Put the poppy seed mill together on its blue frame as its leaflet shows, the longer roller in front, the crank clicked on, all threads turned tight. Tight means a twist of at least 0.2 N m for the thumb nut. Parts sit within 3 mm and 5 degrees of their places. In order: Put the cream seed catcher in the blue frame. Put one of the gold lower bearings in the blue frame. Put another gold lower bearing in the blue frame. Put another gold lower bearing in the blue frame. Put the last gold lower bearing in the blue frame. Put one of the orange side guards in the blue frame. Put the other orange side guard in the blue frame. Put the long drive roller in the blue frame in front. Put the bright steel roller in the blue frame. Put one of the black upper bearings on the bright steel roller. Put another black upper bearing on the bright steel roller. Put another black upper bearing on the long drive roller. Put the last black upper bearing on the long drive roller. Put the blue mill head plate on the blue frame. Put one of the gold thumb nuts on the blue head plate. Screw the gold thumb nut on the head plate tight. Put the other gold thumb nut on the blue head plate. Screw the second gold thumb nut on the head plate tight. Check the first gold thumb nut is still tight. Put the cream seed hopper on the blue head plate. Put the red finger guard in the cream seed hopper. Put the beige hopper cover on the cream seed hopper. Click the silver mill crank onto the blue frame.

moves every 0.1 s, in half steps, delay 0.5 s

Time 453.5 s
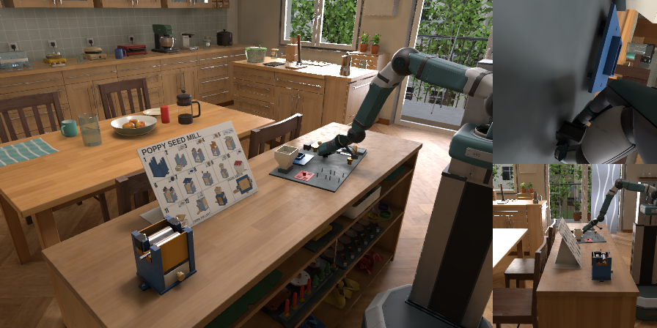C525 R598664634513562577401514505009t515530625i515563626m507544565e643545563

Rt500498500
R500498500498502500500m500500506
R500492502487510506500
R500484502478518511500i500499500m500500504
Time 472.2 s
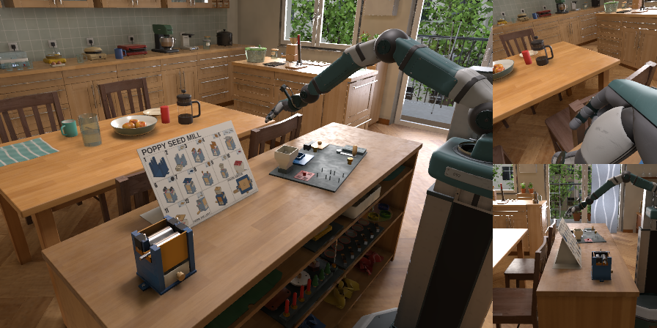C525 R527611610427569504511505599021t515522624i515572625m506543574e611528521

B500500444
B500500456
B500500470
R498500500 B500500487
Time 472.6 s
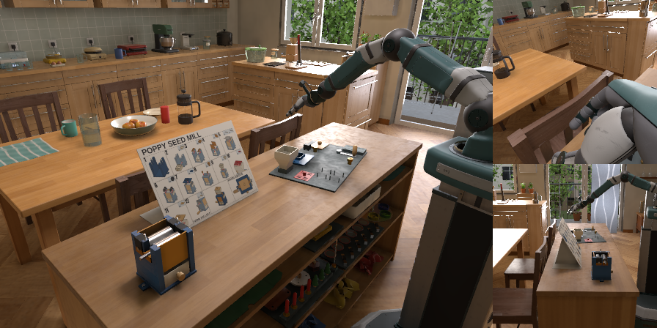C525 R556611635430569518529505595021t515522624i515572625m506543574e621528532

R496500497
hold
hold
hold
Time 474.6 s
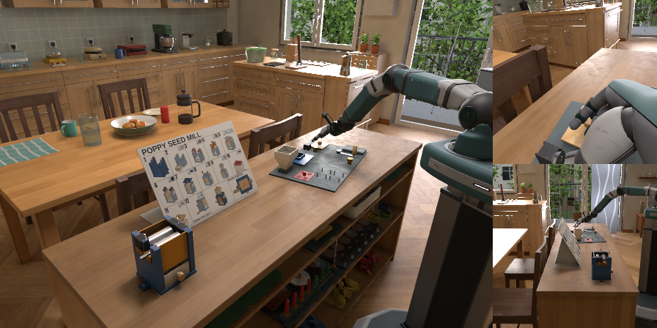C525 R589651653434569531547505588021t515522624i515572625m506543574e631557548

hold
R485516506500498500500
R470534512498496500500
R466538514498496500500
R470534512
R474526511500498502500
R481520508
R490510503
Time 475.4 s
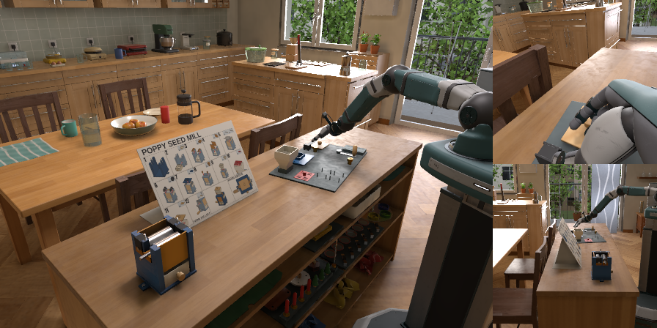C525 R588652654434569531547505588021t515522624i515572625m506543574e631559548

hold
R502498500
hold
hold
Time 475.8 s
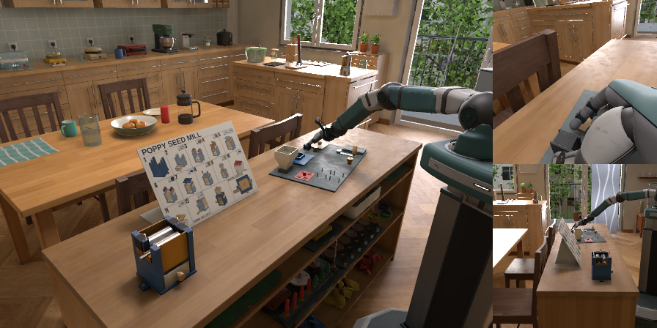C525 R581660657433569528545507589021t515522624i515572625m506543574e629573547

R500500500
Rt500506500i500496500
hold
Rt500505500i500496500
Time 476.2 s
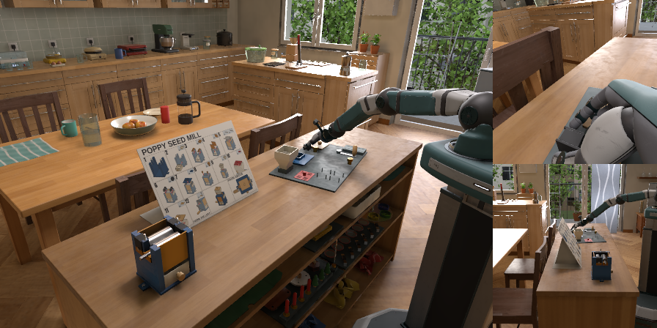C525 R580661657433569528544507589021t515522624i515572625m506543574e628576546

R500500500t500505500i500496500
Rt500504500i500496500
Rt500504500i500495500
Rt500499500i500495500
Rt500503499i500497499
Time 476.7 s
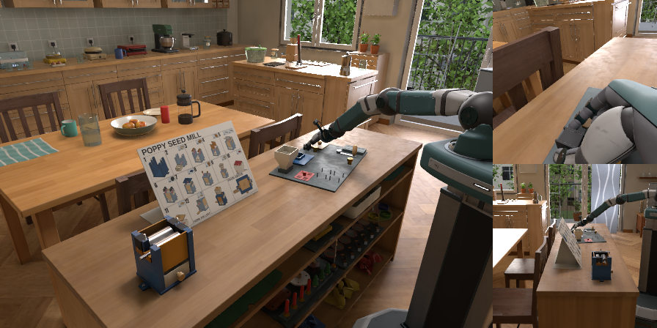C525 R580661657433569528544507589015t515526624i515569625m506543574e628577546

Rt501508498i501494498m500500498
Rt501512496i501492497m500500497
R500484500t501511497m500500497
R500458500i501490497m500500497
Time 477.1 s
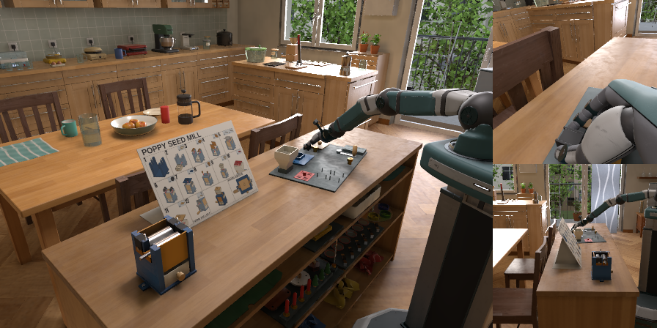C525 R580661657433569528544507589010t515530625i515565626m506543574e628577546

R500434500m500500497
R500418500m500500497
R499410496
R497408492m500500497
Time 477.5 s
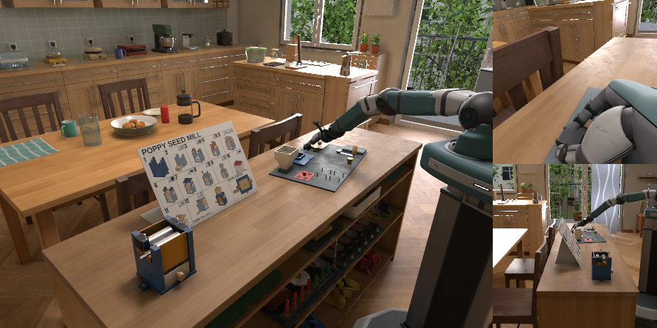C525 R580661657433569528544507589008t515531624i515565625m506543572e629577546

R488426468498496500500
R477458430498492498500m500500497
R470482403500490498500
R466494393500488498500
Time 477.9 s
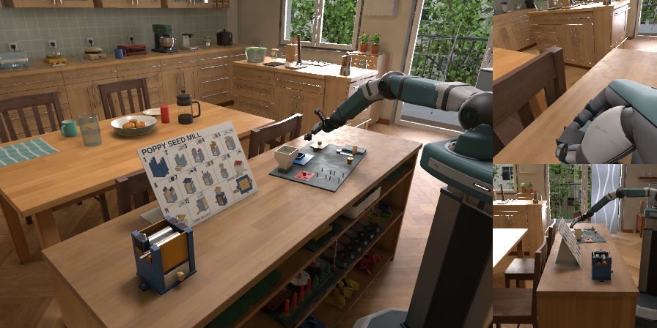C525 R580646657433568528545507589008t515531624i515564625m507543568e628563547

R464500392498488498500m500501498
R462502392498488498500
R464502392498486498500
R464502392498486498500
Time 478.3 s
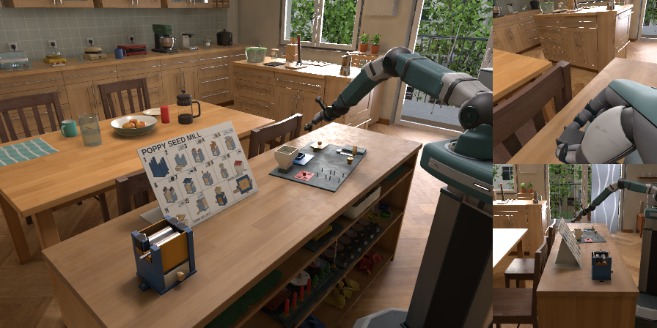C525 R577632647432569526541507591008t515531624i515564625m507543565e627543544

R462502392498486500500
R462502392498486500500
R462502390498484498500
R462502390498482498500
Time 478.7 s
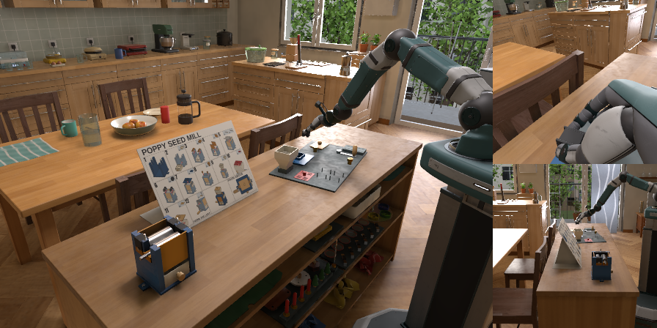C525 R570632623431570520533506594008t515531624i515564625m507544563e624528536

R462502392498482498500
R462500392500482500500
R462500392500482500500
R462502390498480498500
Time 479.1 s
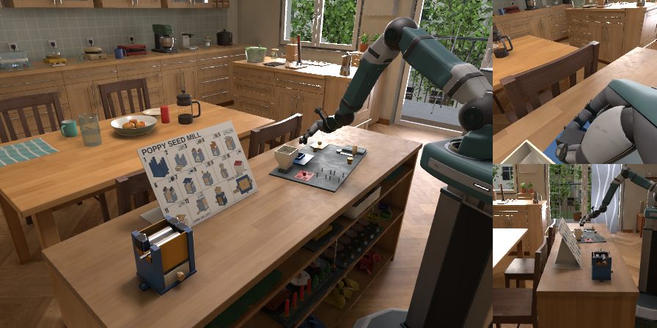C525 R563632600430570512523507597008t515531624i515564625m507544563e619520529

R462502390498480498500
R464502392500478500500
R468516407500480500500
R475542430498486500500
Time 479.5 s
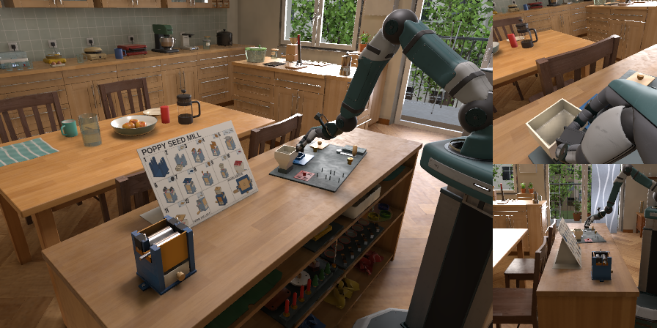C525 R556632577430571503510506599008t515531624i515564625m507544563e614514521

R483562457498492500500
R492568483
R497568496
R498566498
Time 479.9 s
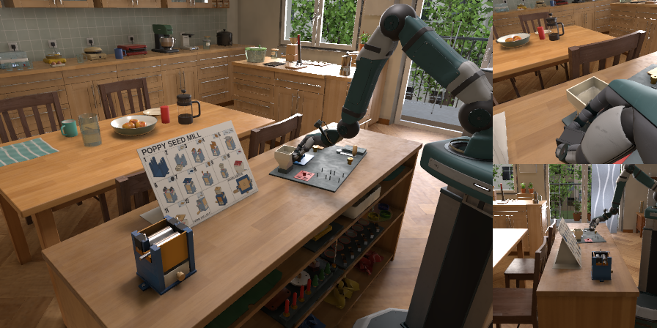C525 R549633554431572492495506600008t515531624i515564625m507544563e609511512

R500564500
R502560500
R502548500
R502532500
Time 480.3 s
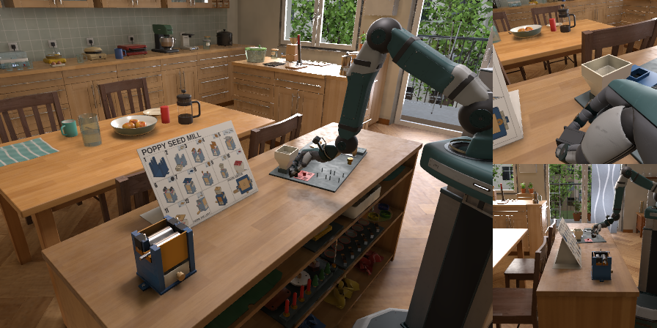C525 R547646546432572488490507599008t515531624i515564625m507544563e601520513

R500516500t500509498m500501500
hold
hold
hold
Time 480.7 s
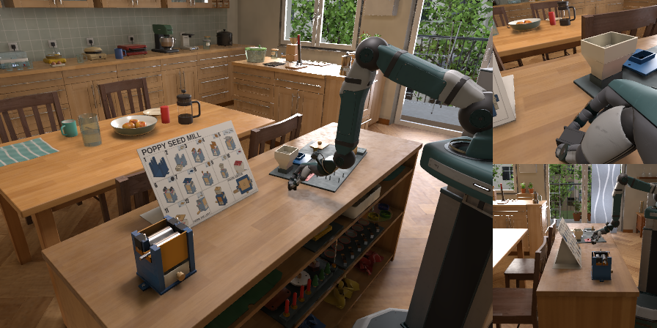C525 R546660546432572488490507599008t515531624i515564625m507544563e596533517

R500500502501494492500
R498498502502490482500
R496496501503484478500
R496496499505482476500
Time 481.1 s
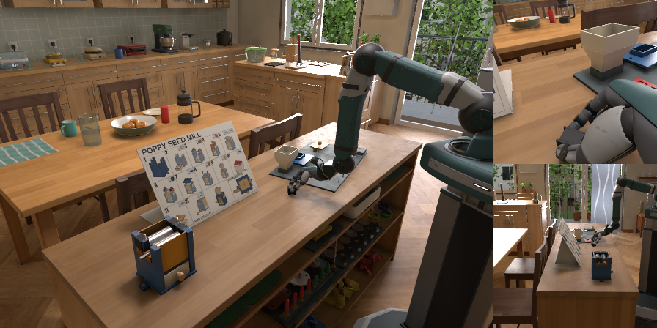C525 R546663546432572488490507599009t515531624i515564625m507545563e594538518

R498498500505484478500
R498498500502488484500
R498498500501494492500
hold
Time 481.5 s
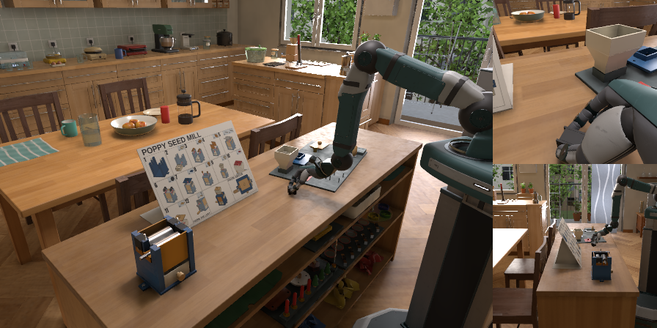C525 R546663546439578486485507599009t515531624i515564625m507545563e595536518

hold
hold
hold
R500502502
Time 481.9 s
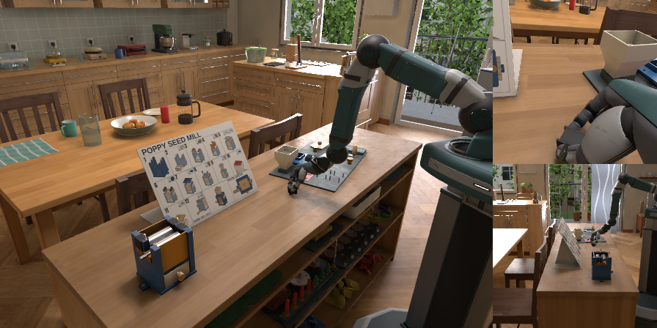C525 R546663546452586482476507597009t515531624i515564625m507545563e596531516

hold
hold
hold
Rt500505499i501495499
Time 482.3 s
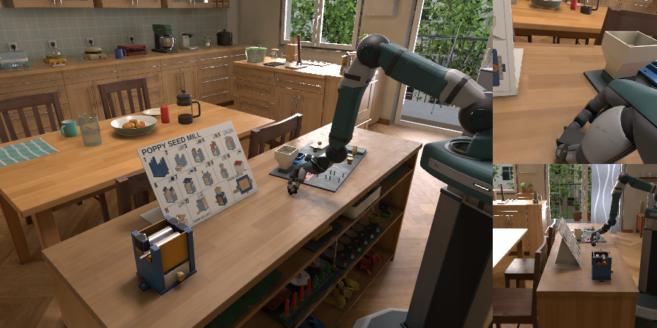C525 R546662546452586482476507597009t515531624i515564625m507545563e596531516

Rt500501500i500499500
Rt500498500i500502500
Rt500496500i500504500
Rt500493500i500506500m500500502
Rm500499506
Ri500502500
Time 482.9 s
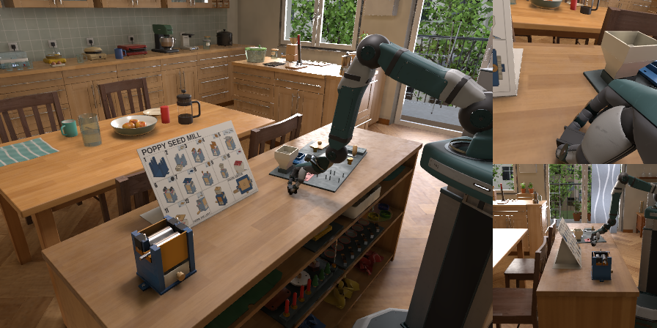C525 R546663546452586482476507597009t515531624i515564625m507545563e596531516

Rm500500506
R502504500498504502500m500500505
R508510501491514509500m500500502
R512514500488520513500m500500502
